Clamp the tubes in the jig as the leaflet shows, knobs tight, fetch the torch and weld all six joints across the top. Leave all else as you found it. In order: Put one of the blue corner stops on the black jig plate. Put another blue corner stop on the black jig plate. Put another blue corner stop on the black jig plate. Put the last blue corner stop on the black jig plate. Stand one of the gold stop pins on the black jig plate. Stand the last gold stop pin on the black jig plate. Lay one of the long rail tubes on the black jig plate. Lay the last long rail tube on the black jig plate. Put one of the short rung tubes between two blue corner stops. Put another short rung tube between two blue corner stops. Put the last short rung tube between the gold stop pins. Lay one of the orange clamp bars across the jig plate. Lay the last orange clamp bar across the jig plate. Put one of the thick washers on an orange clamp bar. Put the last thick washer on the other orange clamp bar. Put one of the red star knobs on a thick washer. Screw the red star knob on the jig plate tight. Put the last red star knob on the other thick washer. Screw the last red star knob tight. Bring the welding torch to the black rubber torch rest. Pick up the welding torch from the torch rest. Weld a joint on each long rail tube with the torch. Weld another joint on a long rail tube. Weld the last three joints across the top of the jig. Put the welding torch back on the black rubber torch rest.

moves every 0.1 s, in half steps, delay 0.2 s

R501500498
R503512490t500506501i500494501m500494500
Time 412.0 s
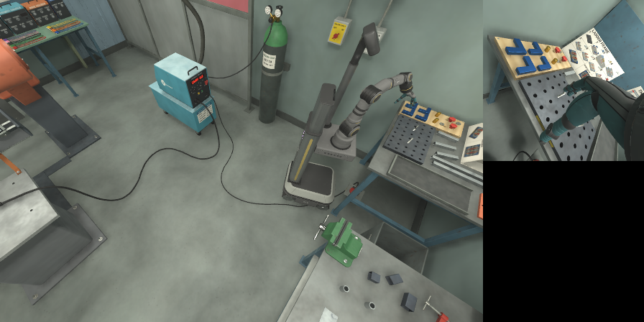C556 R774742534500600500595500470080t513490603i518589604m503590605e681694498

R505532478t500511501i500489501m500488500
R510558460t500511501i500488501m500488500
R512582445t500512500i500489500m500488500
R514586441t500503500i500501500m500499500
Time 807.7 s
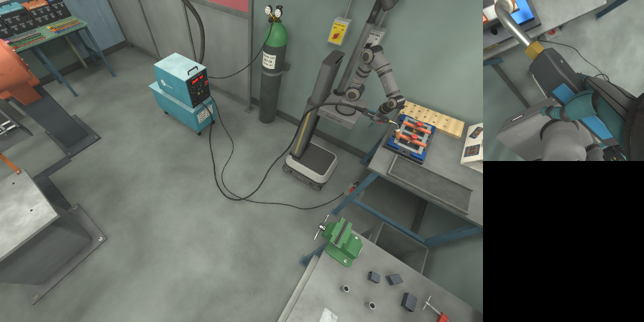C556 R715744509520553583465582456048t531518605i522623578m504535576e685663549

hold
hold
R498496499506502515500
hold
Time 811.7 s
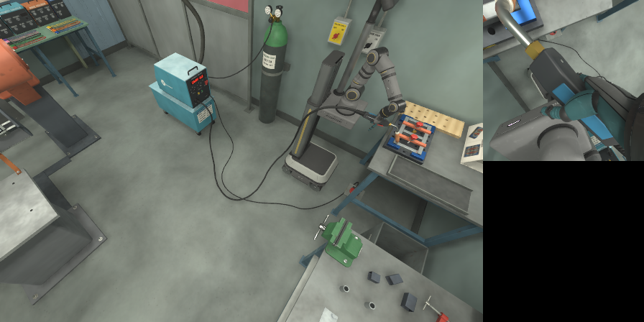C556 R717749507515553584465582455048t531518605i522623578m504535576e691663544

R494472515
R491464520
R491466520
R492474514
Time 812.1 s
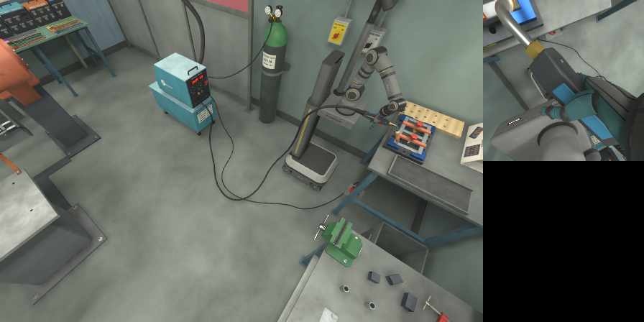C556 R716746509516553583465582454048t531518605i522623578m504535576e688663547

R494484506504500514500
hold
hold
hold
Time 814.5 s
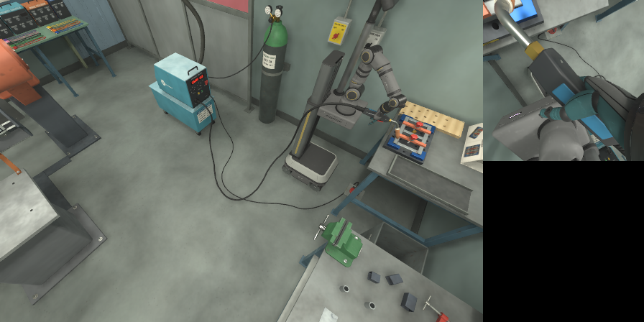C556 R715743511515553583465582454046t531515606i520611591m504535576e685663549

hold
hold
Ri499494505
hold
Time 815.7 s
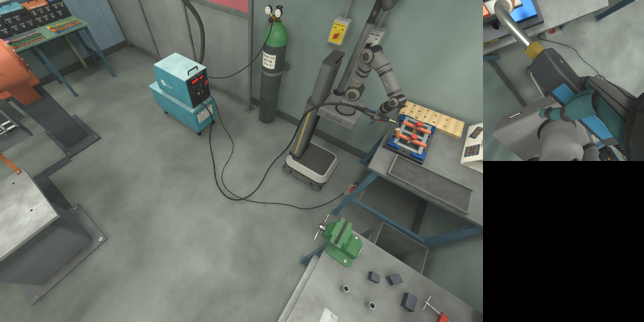C556 R715743511515553583465582454045t531515606i520610592m504535577e685663549

hold
Ri499492506
Ri500496503
Ri500497502
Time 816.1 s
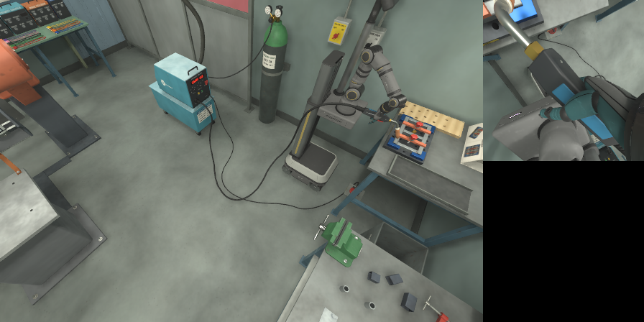C556 R715743511515553583465582454043t531515606i519606595m504535577e685663549

hold
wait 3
R504500502
R508504502
R511506504
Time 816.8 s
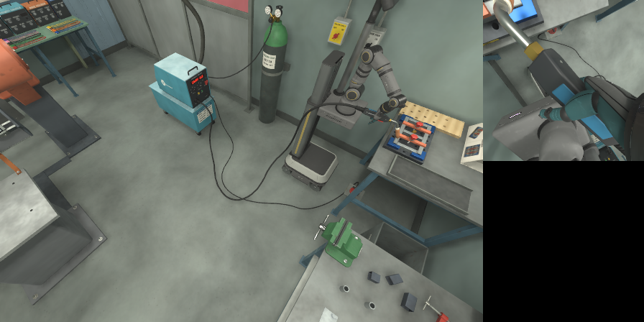C556 R715743511515553583465582454044t531514606i519607595m504535577e685663549

R512508502
hold
R504502500
hold
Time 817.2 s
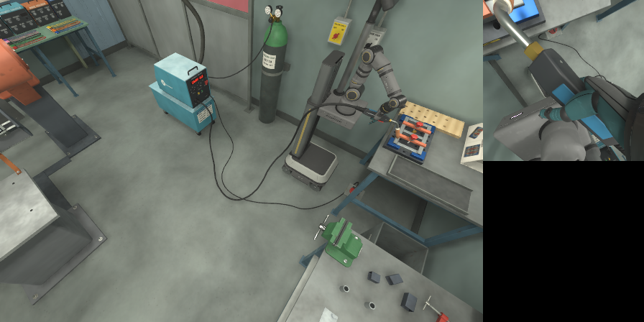C556 R717745511515553583465582454044t531514606i519607595m504535577e686663548

hold
hold
hold
R504494502
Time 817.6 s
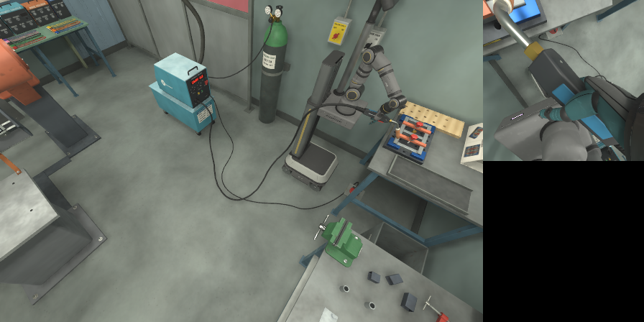C556 R717745512515553583465582454044t531514606i519607595m504535577e686663548

R505496503
R510508499
R512520491
R511522488
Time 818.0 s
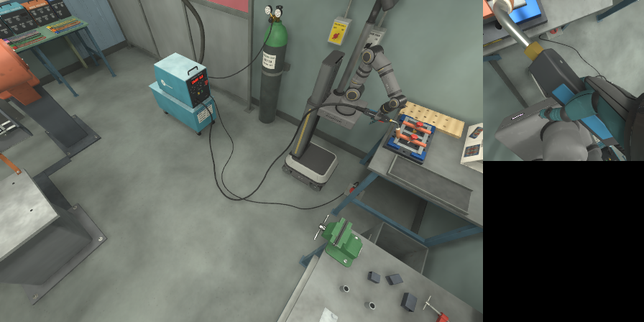C556 R718745512515553583465582454044t531514606i519607595m504535577e686663548

R507514488
R502506492
R498500495
R498498495
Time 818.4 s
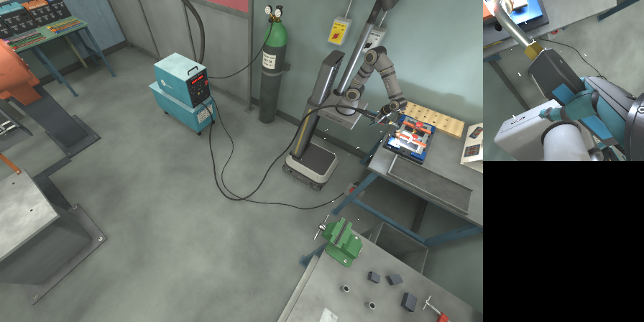C556 R719748511515553584465582454044t531514606i519607595m504535577e689663546

R497496494
hold
R497496494
hold
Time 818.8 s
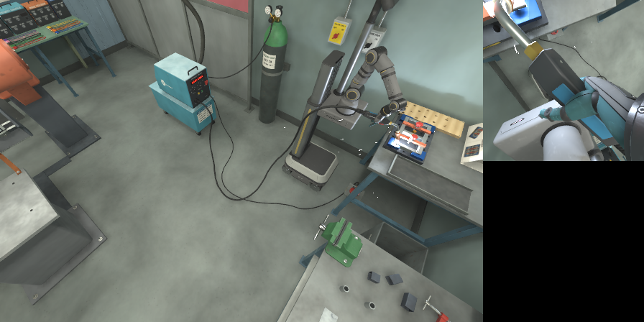C556 R719749510515553583465582454044t531514606i519607595m504535577e690663546

R497496496
R497496496
R496496495
hold
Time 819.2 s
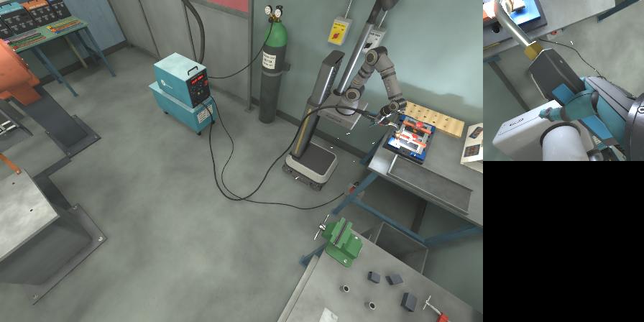C556 R719749509515553583465582454044t531514606i519607595m504535577e690663545

R497496494
hold
R497496494
hold
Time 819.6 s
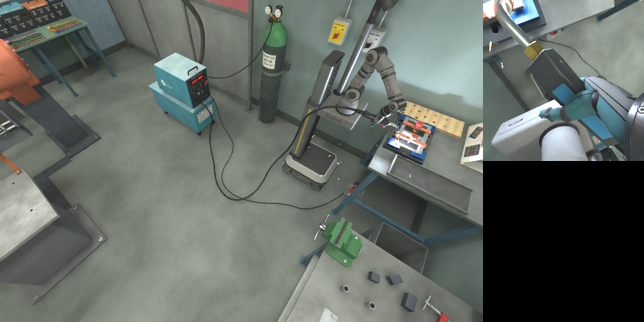C556 R718749509515553583465582454044t531514606i519607595m504535577e690663545

R496498495
R496498495
hold
R497496494
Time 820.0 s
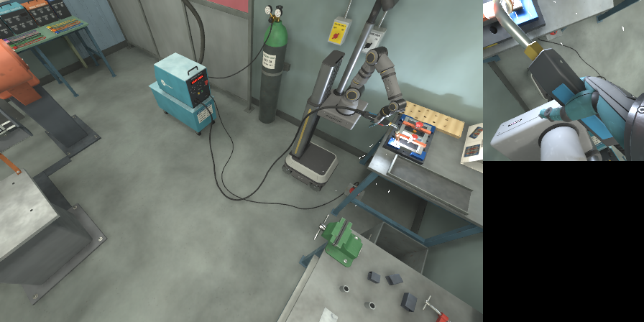C556 R718749508515553583465582454044t531514606i519607595m504535577e690663545

hold
R497496494
hold
R497496494
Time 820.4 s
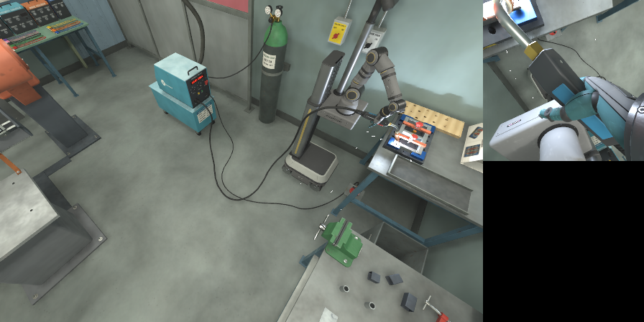C556 R717749508515553583465582454044t531514606i519607595m504535577e691663545

hold
R498496495
R497496496
R497496496
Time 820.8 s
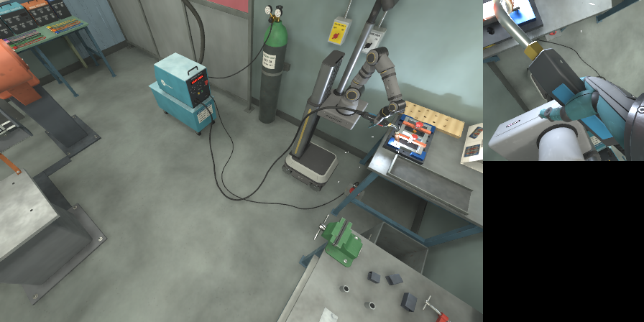C556 R717749507515553583465582454044t531514606i519607595m504535577e691663544

R496496495
R497496494
hold
hold
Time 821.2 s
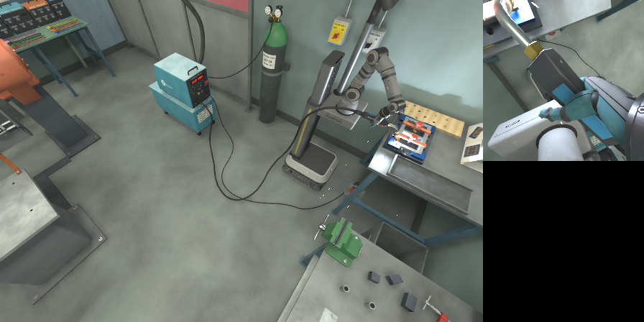C556 R716749507515553583465582454044t531514606i519607595m504535577e691663544

R498492499
R489476508
R481458517
R481458517
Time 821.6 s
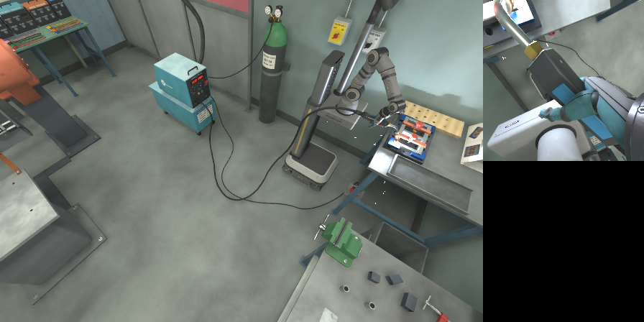C556 R716748506515553583465582454044t531514606i519607595m504535577e691663544

hold
hold
hold
hold
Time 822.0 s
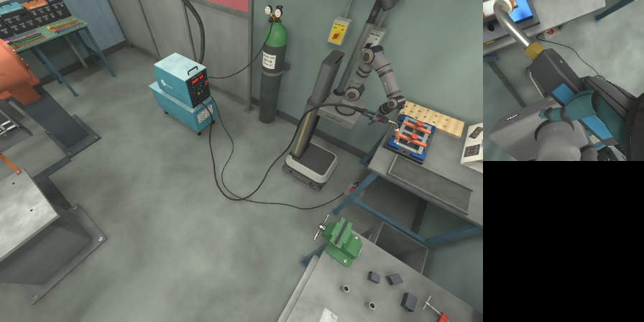C556 R713743509515553583465582454044t531514606i519607595m504535577e686663548

hold
hold
hold
hold
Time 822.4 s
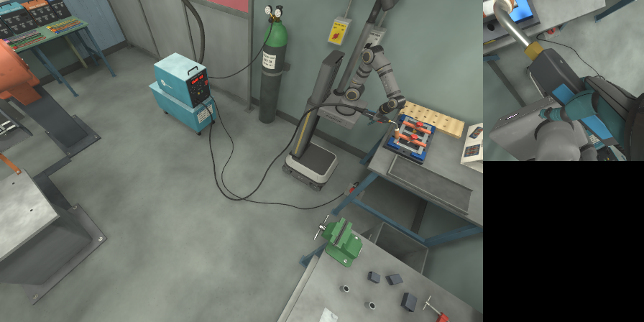C556 R714743509515553583465582454044t531514606i519607595m504535577e686663548

hold
Ri501504497
Ri502507494
hold
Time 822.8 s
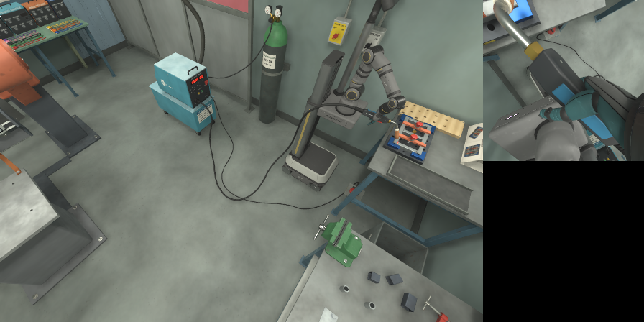C556 R714743509515553583465582454045t531514606i519608594m504535577e686663548

Ri502505495
Ri501505495
Ri501505495
Ri500504495
